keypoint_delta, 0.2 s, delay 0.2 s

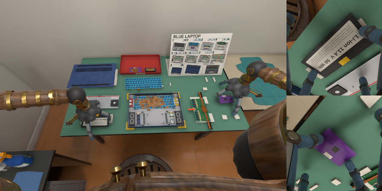R 570 781 465, 0 100 0, -100 0 -6, 79, tips 0 -46 178, 117 0 176, 0 53 179, -120 0 176. L -299 785 312, -1 100 1, -100 -1 -3, 143, tips 0 83 180, 116 0 177, 0 -80 179, -116 0 177. Base. Head -10 58. Camera 816, 0 85 53, 100 0 0

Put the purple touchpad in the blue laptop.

R500469500486499499516499501t500522491i499500501m500468488r500500500 L500500500515499500484499500t500468496i500500500m500546491r500500500 B500500500
